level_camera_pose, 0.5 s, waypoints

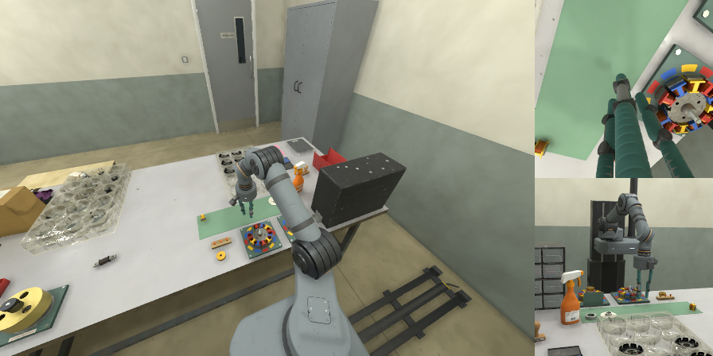R -100 757 619, 0 100 3, 100 0 5, 36. Base. Camera 821, 0 64 77, 100 0 0
R475689405500600503600500505036 B500500500

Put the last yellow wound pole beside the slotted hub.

R465690414500600502554498584036
